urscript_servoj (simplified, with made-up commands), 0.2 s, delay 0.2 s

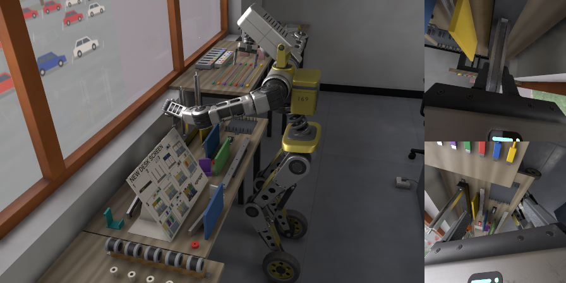R joints 47 100 -35 101 -59 93 -108, 333 -436 314, 9 37 -92, -89 -39 -24, 110. L joints 74 24 -86 62 -54 55 -71, 557 3 156, 1 -77 -63, 100 0 1, 26. Torso joints 376. Base. Camera -209 1697 1055, 29 -82 -50, -95 -31 -4
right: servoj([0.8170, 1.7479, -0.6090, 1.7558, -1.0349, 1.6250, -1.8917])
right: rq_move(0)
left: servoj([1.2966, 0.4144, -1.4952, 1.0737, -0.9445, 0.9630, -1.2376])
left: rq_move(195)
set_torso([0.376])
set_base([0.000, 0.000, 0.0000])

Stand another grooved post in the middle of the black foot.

right: servoj([1.0402, 1.5872, -0.8134, 1.8299, -1.0674, 1.6228, -1.6001])
left: servoj([1.2981, 0.4132, -1.4969, 1.0736, -0.9465, 0.9627, -1.2354])
left: rq_move(255)
set_torso([0.375])
set_base([0.000, 0.000, -0.0001])
